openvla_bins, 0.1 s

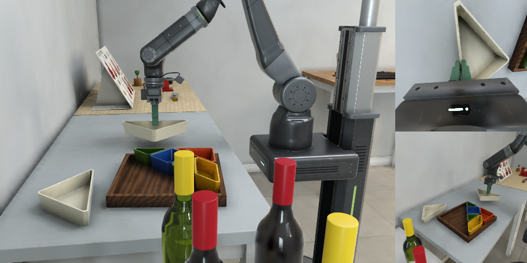R -145 -33 1265, 1 98 19, 7 19 -98, 4. Base. Camera 416, 0 -96 -30

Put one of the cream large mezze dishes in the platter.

126 124 110 129 110 123 0 128 128 128
